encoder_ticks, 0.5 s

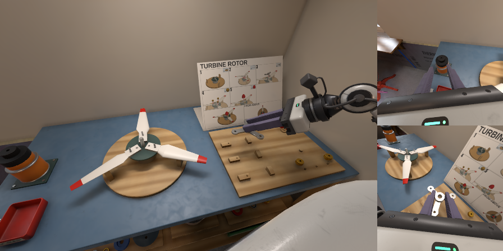R joints 96 119 -98 127 -73 45 -29, 388 -407 147, 66 36 -67, 47 -88 0, 31. L joints 96 69 -85 127 -126 77 68, 542 303 226, 74 9 -67, 12 -99 0, 43. Torso joints 377. Base. Head -28 42. Camera 144 -39 493, 66 -35 -67, -47 -88 0
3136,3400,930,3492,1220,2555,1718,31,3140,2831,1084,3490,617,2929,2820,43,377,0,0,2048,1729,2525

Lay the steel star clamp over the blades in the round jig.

3116,3181,971,3524,1130,2528,1889,0,3140,2832,1084,3490,618,2928,2819,43,377,0,0,2048,1730,2525
